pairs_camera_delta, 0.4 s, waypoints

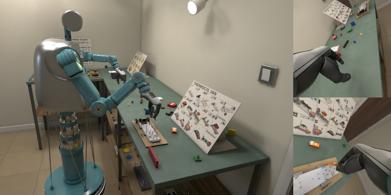R 36 102 1075, -8 95 29, 80 24 -55, 0, tips 15 38 125, 17 55 126, 6 43 68. L -222 -126 1717, -4 94 35, -89 -19 41, 24, tips 15 -19 124, 15 -74 126, 6 -44 74. Base. Camera 600, 4 -94 -35

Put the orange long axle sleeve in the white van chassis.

R: position x=-15 y=+37 z=-21 rotation rx=+14.1 ry=+23.4 rz=-8.0 grip=+1 thumb thumb_x=+1 thumb_y=+7 thumb_z=-2 index index_x=+1 index_y=-6 index_z=-2 middle middle_x=+0 middle_y=+0 middle_z=+0 | L: grip=+1 thumb thumb_x=+0 thumb_y=+0 thumb_z=+0 index index_x=+0 index_y=+0 index_z=+0 middle middle_x=+0 middle_y=+1 middle_z=+0
